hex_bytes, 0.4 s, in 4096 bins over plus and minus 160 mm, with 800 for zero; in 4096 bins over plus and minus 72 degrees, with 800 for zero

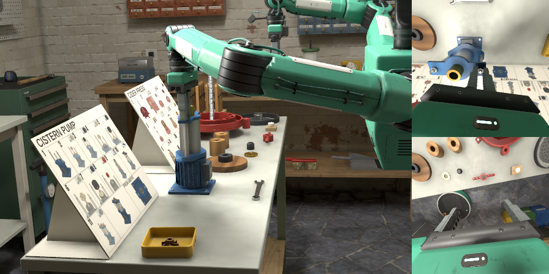R 250 200 2112, 0 100 0, 18 0 98, 110. L -70 292 1540, 0 100 1, -33 1 -94, 12. Base. Camera 521, -1 23 97, 100 4 0

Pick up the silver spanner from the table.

8017FF8008008008000007FE8017F8800800800C73800800800
